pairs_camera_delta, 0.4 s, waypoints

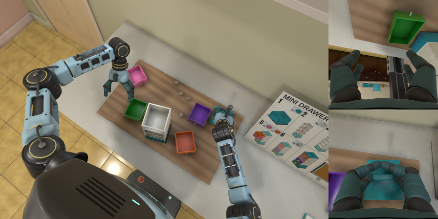R 294 20 1033, 27 -35 90, 92 35 -14, 0, tips 18 -11 126, 19 2 122, -19 29 131, -19 -30 131. L -205 -68 951, -13 79 60, 97 24 -11, 98, tips 19 57 131, 19 -57 131, -19 -56 131, -19 56 131. Base. Camera 1855, 0 -36 -93

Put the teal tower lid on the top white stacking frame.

R: position x=+5 y=-4 z=-25 grip=+22 thumb thumb_x=+0 thumb_y=-8 thumb_z=+2 index index_x=+0 index_y=+11 index_z=+4 middle middle_x=+0 middle_y=-17 middle_z=-5 ring ring_x=+0 ring_y=+18 ring_z=-5 | L: position x=+0 y=-1 z=+0 grip=-1 thumb thumb_x=+0 thumb_y=+0 thumb_z=+0 index index_x=+0 index_y=+1 index_z=-1 middle middle_x=+0 middle_y=+0 middle_z=-1 ring ring_x=+0 ring_y=+0 ring_z=-1 | base forward=+0 left=-1 turn_left=+0.0
